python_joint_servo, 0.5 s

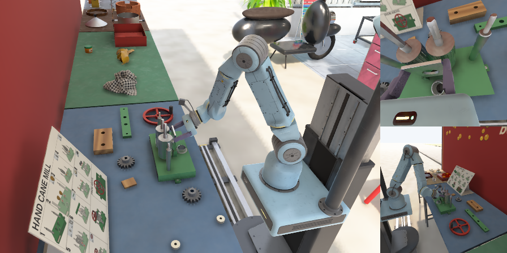R joints 17 26 -30 140 107 73 3, 474 -219 925, 90 -1 -43, -1 -100 1, 69. Torso joints 436. Base. Camera 687 793 1650, -23 -79 -57, -97 24 5
arm.servo_j([0.297, 0.447, -0.522, 2.447, 1.870, 1.275, 0.049])
arm.gripper.move(0.069)
torso.move(0.436)
base.move(0.000, 0.000, 0.000)

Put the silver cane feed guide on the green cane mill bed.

arm.servo_j([0.307, 0.471, -0.515, 2.448, 1.867, 1.298, 0.034])
arm.gripper.move(0.058)
